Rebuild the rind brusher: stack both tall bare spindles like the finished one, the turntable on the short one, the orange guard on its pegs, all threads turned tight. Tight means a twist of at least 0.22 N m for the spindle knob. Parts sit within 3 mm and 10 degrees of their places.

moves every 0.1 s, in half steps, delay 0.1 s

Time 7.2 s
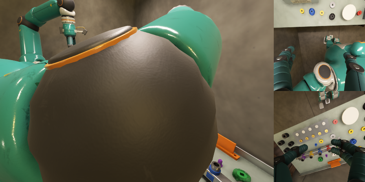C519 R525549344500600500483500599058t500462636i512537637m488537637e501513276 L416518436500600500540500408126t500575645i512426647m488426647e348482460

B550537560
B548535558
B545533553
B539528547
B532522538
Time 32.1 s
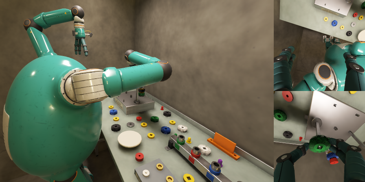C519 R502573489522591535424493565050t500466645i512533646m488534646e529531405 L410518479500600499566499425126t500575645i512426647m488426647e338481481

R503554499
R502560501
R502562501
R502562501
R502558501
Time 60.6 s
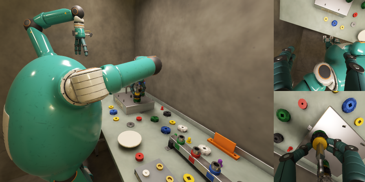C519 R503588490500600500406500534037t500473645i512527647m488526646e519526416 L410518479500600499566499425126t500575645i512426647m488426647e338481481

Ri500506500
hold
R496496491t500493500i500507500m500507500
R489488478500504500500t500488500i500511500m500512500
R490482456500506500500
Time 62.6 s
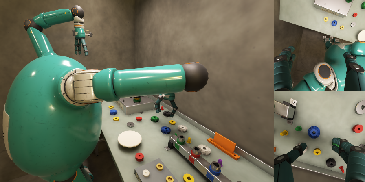C519 R546597427500600500422500563069t500457645i512543647m488542646e543525355 L410518479500600499566499425126t500575645i512426647m488426647e338482481

R570522427500510500500
R569522424500510500500e490498447
R568522426500512500500
R570522427498512499500
R570522427499512497500
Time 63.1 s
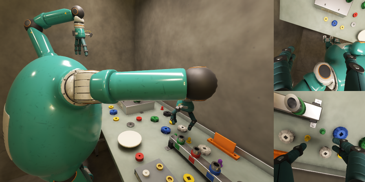C519 R565603407499600500429499571069t500457645i512543647m488542646e541526340 L410518479500600499566499425126t500575645i512426647m488426647e338482481

R568522426501512498500
R568522426500510500500
R566524429500510500500
R554526443498510499500
R533524465498508499500e498504499
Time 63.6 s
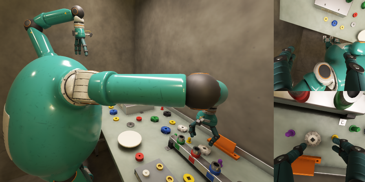C519 R584610387499600500437499578069t500457645i512543647m488542646e539529332 L410518479500600499566499425126t500575645i512426647m488426647e338482481

R513518484
hold
hold
hold
hold
R499506502501504498500
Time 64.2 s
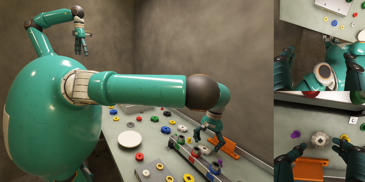C519 R587613384500600500439500579069t500457645i512543647m488542646e539530332 L410518479500600499566499425126t500575645i512426647m488426647e338482481

R496512503501506498500
R496526500500506500500
R496536500500506500500
R497534501
R499524502
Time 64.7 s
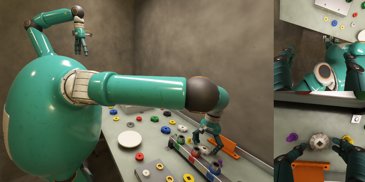C519 R586618384500600500443500582069t500457645i512543647m488542646e539532332 L410518479500600499566499425126t500575645i512426647m488426647e338482481

R500514500
Rt500505500i500496500m500496500
R500502500500498500500t500512500i500488500m500488500
R500502500500494500500t500507500i500495500m500495500
R501502498500494500500t500515498i500487499m500488499
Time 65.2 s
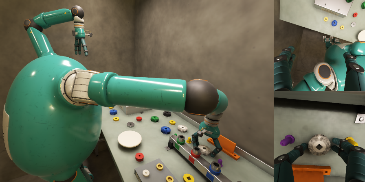C519 R586621384500600500443500582062t500461645i512540646m488539646e540534333 L409518479500600499566499425126t500575645i512426647m488426647e338482481

R501502498498494499500t500523494i500481496m500482496
Rt500524493i500479496m500480496
Rt500523494i500479496m500479496
R499502497500500500500t500522494i500481496m500481496
Rt500520495i500482497m500482497
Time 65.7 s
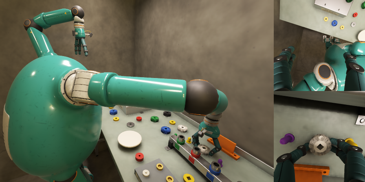C519 R586621384500600500439500580050t500467645i512535646m488534646e540534333 L410518479500600499566499425126t500575645i512426647m488426647e338482481

R501498498t500518495i500484497m500484497
R500484500500498500500t500518496i500485498m500485497
R496464507500494500500t500517496
R481442526500490500500i500486498m500486497
R464430549500486500500t500517496
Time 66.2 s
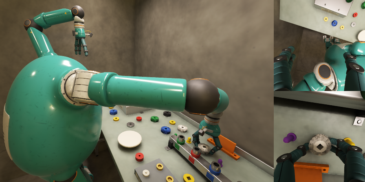C519 R586618385500600500438500578050t500467645i512534646m488533646e539532332 L410518479500600499566499425126t500575645i512426647m488426647e338482481

R452432563500486500500e500468512
R444440572500486500500t500516497m500487498
R442450576500486500500i500487498
R442454577500486500500
R441456579499486502500
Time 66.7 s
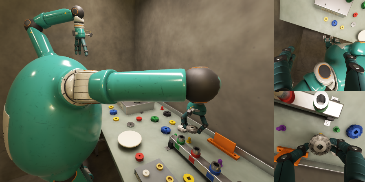C519 R573600401501600500428500570050t500467645i512534647m488533646e540525336 L410518479500600499566499425126t500575645i512426647m488426647e338482481

R440456581499488502500
R440458581500488500500e509484555
R439458578500486500500t500515497i500488498m500488498e507482558
R439458578501486503500e505484562
R441458579501488503500t500514497
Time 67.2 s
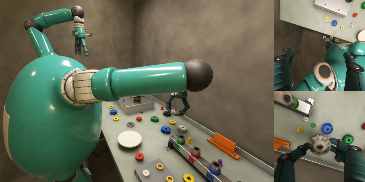C519 R556588423501600500420501560050t500467645i512534647m488534647e542522349 L410518479500600499566499425126t500575645i512426647m488426647e338482481

R441456579500488500500
R438458580500486500500
R441458579502486501500
R441458579502486501500e484478578
R439458578500486500500
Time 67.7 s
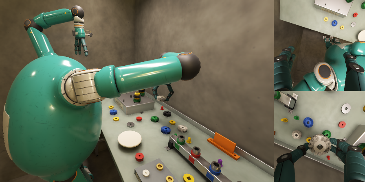C519 R539577444500600500413500549050t500466645i512534647m488534647e541518369 L410518479500600499566499425126t500575645i512426647m488426647e338482481

R439458578500488500500
R438462580500488500500
R439464583500486500500
R439470583502486501500e456484585
R437476582502486501500e448484583
